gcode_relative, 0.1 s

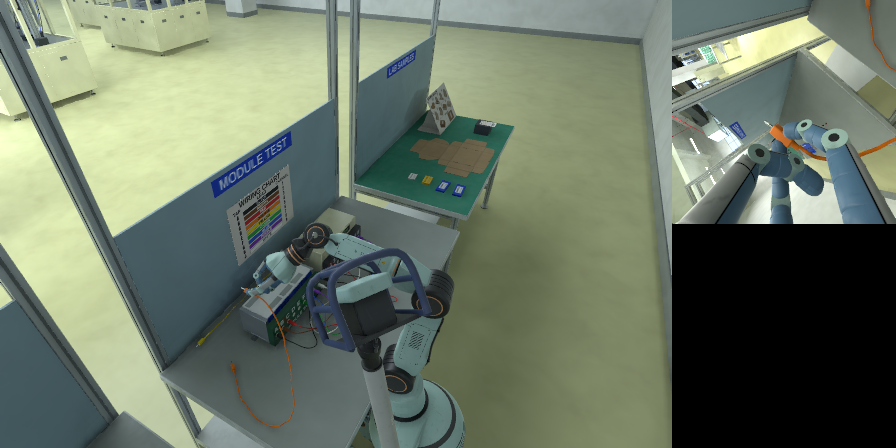R 369 186 510, 53 65 -55, -83 26 -49, 18, tips 0 28 101, 12 1 143, -10 0 143. Base. Camera -235 744 1350, 40 -69 -61, -87 -49 -1

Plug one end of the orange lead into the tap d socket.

G91 G1 X-0.5 Y-16.4 Z-17.9 A-2.8 B0.2 C-0.8 S2.9
